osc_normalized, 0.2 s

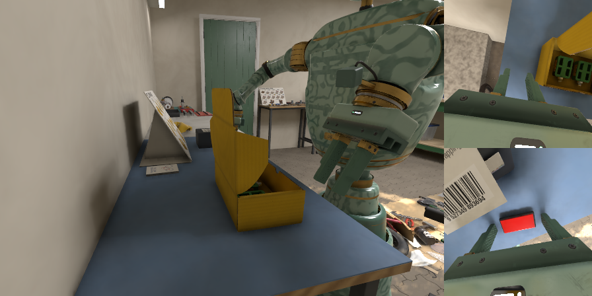R 262 -484 15, 6 -4 -100, -46 -89 0, 93. L 502 277 134, 45 -11 -89, -23 -97 0, 34. Base. Camera 793 490 278, -41 -87 -27, -90 43 -1

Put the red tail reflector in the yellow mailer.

[0.004, 0.000, -0.003, 0.000, 0.000, 0.000, -0.13, 0.000, 0.000, 0.000, 0.000, 0.000, 0.000, 0.38, 0.000, 0.000, 0.000]
